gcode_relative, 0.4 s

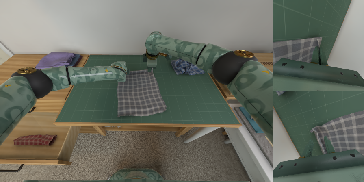R 698 -80 871, 37 0 -93, -93 0 -37, 36. L 702 86 830, 77 -1 -64, 64 -1 77, 2. Base. Head 0 52. Camera 178 0 1281, 62 0 -78, 0 -100 0

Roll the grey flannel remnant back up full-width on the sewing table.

T1 G91 G1 X-33.9 Y-0.1 Z2.5 A0.1 B10.6 C0.1 S36.4
T2 G91 G1 X0.0 Y0.0 Z0.0 A0.0 B0.0 C0.0 S2.2
